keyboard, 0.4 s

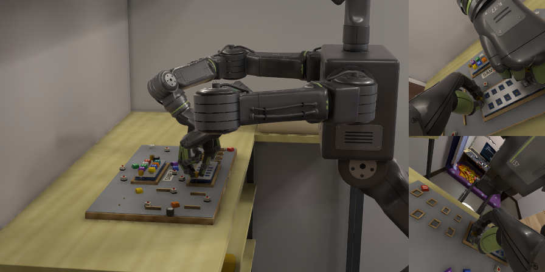R -5 527 1775, 0 100 0, 98 0 -18, 7, tips 16 37 123, 23 60 124, 6 58 124, -10 40 62, -21 40 56. L -20 526 1639, 0 100 1, 100 0 -9, 7, tips 15 -36 125, 24 -57 126, 7 -58 126, -10 -40 66, -21 -39 60. Base. Camera 581, 0 26 97, 100 0 0

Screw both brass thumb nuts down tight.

R> d1 f1 w1 e31 x7 thumb -1 3 -1 index 0 -2 -1 middle 0 -2 -1 ring 0 1 -4 little 0 0 -3 L> f1 e31 x7 thumb 1 -8 -4 index -1 2 -1 middle -1 4 -2 ring 0 0 -3 little 0 0 -3
